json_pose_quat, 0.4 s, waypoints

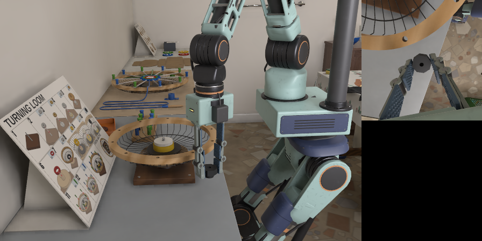R 312 347 94, 1 1 -100, -87 -49 -1, 38. Base. Camera 384 1102 487, -1 -94 -34, -100 2 -3
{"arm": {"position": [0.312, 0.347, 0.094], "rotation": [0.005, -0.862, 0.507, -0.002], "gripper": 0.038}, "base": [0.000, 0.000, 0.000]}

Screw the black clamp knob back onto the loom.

{"arm": {"position": [0.341, 0.296, 0.154], "rotation": [0.001, -0.950, 0.314, -0.002], "gripper": 0.028}, "base": [0.000, 0.001, 0.000]}
